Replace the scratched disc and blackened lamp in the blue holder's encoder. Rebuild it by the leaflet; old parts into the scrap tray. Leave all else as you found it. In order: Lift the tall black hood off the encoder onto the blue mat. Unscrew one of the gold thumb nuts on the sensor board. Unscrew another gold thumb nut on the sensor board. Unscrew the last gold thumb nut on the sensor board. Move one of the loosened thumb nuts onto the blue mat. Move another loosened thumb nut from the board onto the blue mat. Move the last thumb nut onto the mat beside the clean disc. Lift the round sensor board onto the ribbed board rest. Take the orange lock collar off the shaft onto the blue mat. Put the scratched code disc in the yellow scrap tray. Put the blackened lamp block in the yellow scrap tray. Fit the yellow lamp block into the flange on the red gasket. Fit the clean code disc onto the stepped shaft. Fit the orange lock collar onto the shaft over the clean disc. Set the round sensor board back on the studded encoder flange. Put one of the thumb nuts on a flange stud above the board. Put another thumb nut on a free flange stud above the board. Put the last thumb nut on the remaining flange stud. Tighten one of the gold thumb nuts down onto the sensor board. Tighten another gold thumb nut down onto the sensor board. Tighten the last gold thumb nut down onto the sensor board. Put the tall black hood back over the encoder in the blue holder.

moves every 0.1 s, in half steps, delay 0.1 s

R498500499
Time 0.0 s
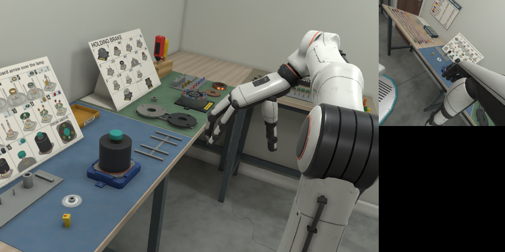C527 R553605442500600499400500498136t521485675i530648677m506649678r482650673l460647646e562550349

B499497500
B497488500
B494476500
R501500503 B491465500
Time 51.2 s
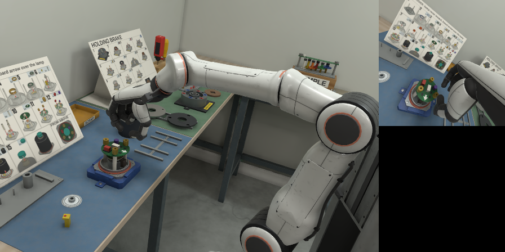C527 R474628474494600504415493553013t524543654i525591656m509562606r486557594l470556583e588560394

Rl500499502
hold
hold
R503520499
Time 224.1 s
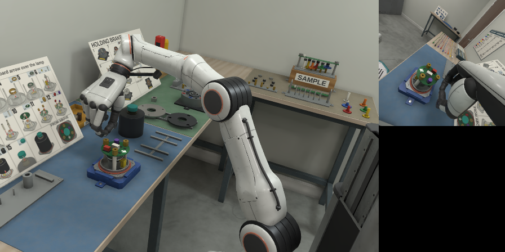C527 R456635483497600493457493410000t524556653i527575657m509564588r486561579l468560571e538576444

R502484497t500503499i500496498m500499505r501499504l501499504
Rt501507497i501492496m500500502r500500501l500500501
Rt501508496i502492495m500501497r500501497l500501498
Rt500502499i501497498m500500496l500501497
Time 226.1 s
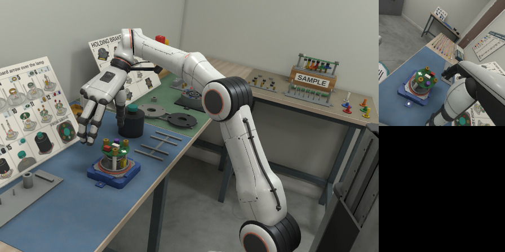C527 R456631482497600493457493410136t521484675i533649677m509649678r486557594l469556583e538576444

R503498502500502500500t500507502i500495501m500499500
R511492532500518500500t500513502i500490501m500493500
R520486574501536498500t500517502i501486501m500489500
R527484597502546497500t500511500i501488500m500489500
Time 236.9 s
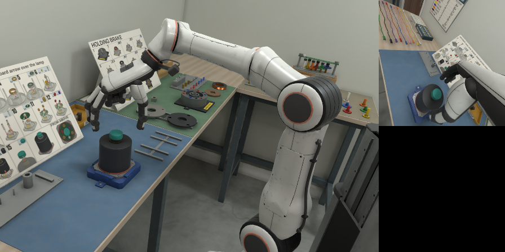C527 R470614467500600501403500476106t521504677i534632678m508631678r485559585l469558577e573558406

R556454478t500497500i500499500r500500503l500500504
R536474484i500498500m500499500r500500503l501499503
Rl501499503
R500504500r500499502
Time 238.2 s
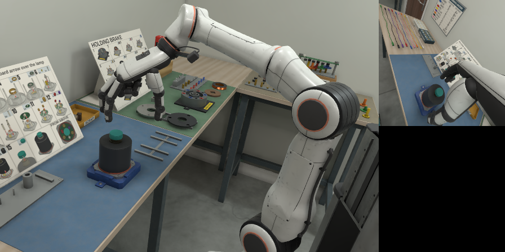C527 R480605463500600501403500476116t521498677i534635678m509635678r486557594l469556585e578558401

done
